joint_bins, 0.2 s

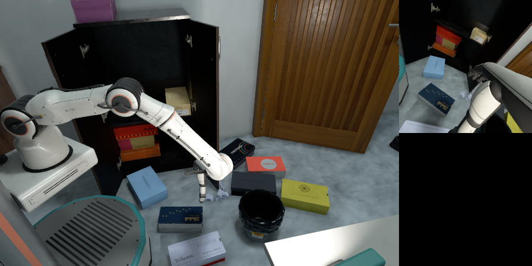R joints 61 74 67 22 78 -146, 447 -415 467, -5 20 -98, 79 61 9, 136, tips 22 -28 167, 30 162 169, 5 162 170, -17 163 164, -39 157 139. Torso joints 348. Base. Camera -240 -872 1315, 70 45 -56, 51 -86 -5

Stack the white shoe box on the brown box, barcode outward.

140 129 122 106 149 109 254 128 128 128 128 128 128 128 128 128 128 128 128 128 128 128 128 128 128 128
